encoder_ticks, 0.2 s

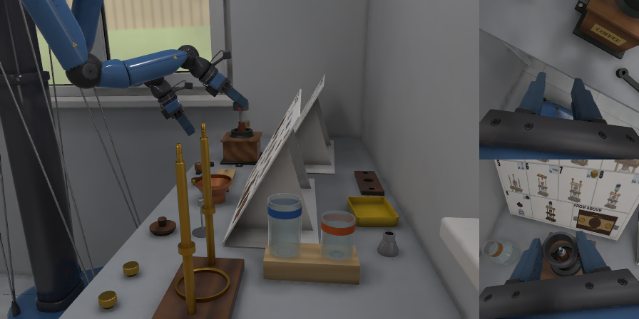R joints -46 15 85 -21 -55 -153, 545 175 206, 69 30 -66, 40 -92 0, 52. L joints -11 -30 117 -17 -60 -146, 349 220 95, 48 16 -86, 31 -95 0, 41. Torso joints 771. Base. Camera 765 -1145 397, -16 94 -28, 99 16 -3
1523,2220,3015,1814,1417,313,52,1924,1704,3377,1859,1361,389,41,771,0,0,2048

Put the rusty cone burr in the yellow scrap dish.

1523,2223,3069,1825,1364,290,42,1923,1707,3379,1859,1356,387,41,771,0,0,2048
